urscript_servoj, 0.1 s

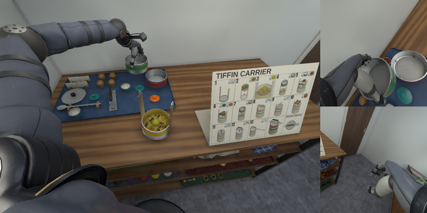R joints -42 48 113 129 86 -101 21, 208 -549 324, 35 -1 -94, 80 -52 30, 26, tips 15 26 124, 24 67 125, 6 67 125, -10 40 66, -21 39 59. L joints 109 60 -121 71 86 -46 29, 655 492 141, 0 0 -100, -97 -23 0, 96, tips 16 21 117, 21 -114 119, 4 -113 122, -12 -109 120, -28 -104 102. Torso joints 624. Head 30 49. Camera 118 39 543, 57 33 -75, 50 -87 0
servoj([-0.7417, 0.8421, 1.9757, 2.2505, 1.4963, -1.7678, 0.3715]) # right
rq_move(186) # right
set_thumb([0.015, 0.026, 0.124]) # right
set_index([0.024, 0.067, 0.125]) # right
set_middle([0.006, 0.067, 0.125]) # right
set_ring([-0.010, 0.040, 0.066]) # right
set_little([-0.021, 0.039, 0.059]) # right
servoj([1.9103, 1.0495, -2.1120, 1.2461, 1.5055, -0.8038, 0.5123]) # left
rq_move(0) # left
set_thumb([0.016, 0.021, 0.117]) # left
set_index([0.021, -0.114, 0.119]) # left
set_middle([0.004, -0.113, 0.122]) # left
set_ring([-0.012, -0.109, 0.120]) # left
set_little([-0.028, -0.104, 0.102]) # left
set_torso([0.624])
set_head([0.5199, 0.8487])

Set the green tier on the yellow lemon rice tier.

set_thumb([0.015, 0.025, 0.124]) # right
set_index([0.024, 0.066, 0.125]) # right
set_middle([0.006, 0.067, 0.126]) # right
servoj([1.9555, 1.0550, -2.0864, 1.3844, 1.4547, -0.8573, 0.5691]) # left
set_thumb([0.012, 0.019, 0.117]) # left
set_index([0.021, -0.103, 0.123]) # left
set_middle([0.004, -0.104, 0.124]) # left
set_ring([-0.012, -0.105, 0.122]) # left
set_little([-0.028, -0.104, 0.103]) # left
